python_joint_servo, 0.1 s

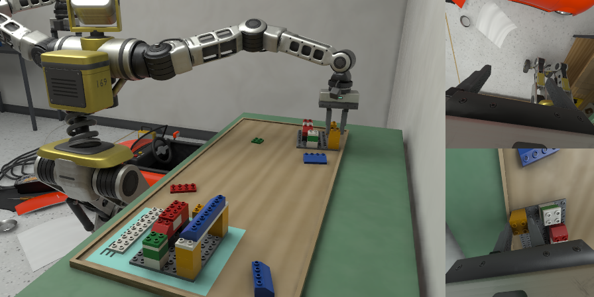R joints 112 45 101 59 62 76 70, 205 -729 893, 0 0 -100, -19 98 0, 30. L joints 14 113 12 118 123 -101 31, 288 364 1073, 0 0 -100, 0 -100 0, 110. Torso joints 338. Base. Camera -952 -834 1272, 86 36 -37, 38 -92 0
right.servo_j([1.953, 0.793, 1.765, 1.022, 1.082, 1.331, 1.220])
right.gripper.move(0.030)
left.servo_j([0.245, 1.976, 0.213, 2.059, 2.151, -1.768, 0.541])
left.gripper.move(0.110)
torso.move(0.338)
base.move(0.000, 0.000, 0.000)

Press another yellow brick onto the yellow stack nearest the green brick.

right.servo_j([1.948, 0.797, 1.771, 1.016, 1.083, 1.332, 1.224])
right.gripper.move(0.000)
left.servo_j([0.242, 1.980, 0.216, 2.057, 2.153, -1.768, 0.541])
